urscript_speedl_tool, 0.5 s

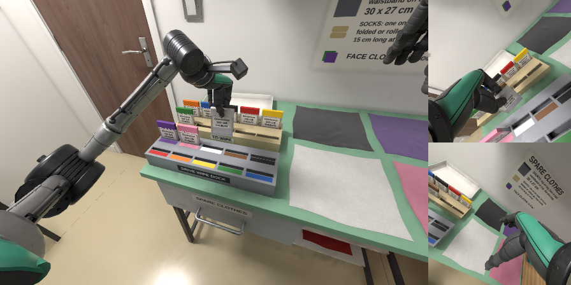R 278 102 257, 0 100 0, 34 0 94, 96, tips 15 -12 123, 21 106 124, 4 106 125, -13 107 122, -28 104 102. L 9 263 440, 3 100 8, -49 9 -87, 3, tips 17 -35 124, 19 -55 127, 5 -52 124, -12 -46 121, -28 -49 109. Base. Head 20 30. Camera 1231, -5 66 75, 100 7 0

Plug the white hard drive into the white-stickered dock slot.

speedl(in_tool([0.000, 0.000, 0.000, 0.00, 0.00, 0.00]), a=5) # right
rq_move(0) # right
set_thumb([0.000, 0.000, 0.000]) # right
set_index([0.000, 0.000, 0.000]) # right
set_middle([0.000, 0.000, 0.000]) # right
set_ring([0.000, 0.000, 0.000]) # right
set_little([0.000, 0.000, 0.000]) # right
speedl(in_tool([-0.020, 0.081, 0.015, 0.00, 0.00, 0.00]), a=5) # left
rq_move(255) # left
set_thumb([0.000, 0.000, 0.000]) # left
set_index([0.000, 0.000, 0.000]) # left
set_middle([0.000, 0.000, 0.000]) # left
set_ring([-0.001, -0.003, 0.002]) # left
set_little([0.000, 0.000, 0.000]) # left
set_base([0.000, 0.000, 0.000])
set_head([0.00, 0.00])
